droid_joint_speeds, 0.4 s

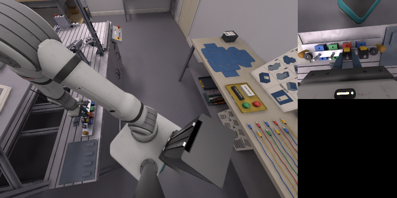R joints -20 29 124 0 27 -23, 465 146 86, 0 0 -100, -68 73 0, 27. Torso joints 517. Base. Camera -39 96 734, 28 -40 -87, -82 -57 0

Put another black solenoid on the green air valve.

[0.00, -0.02, 0.00, 0.00, 0.02, 0.00, 0.62, 0.000, 0.000, 0.000, 0.000]
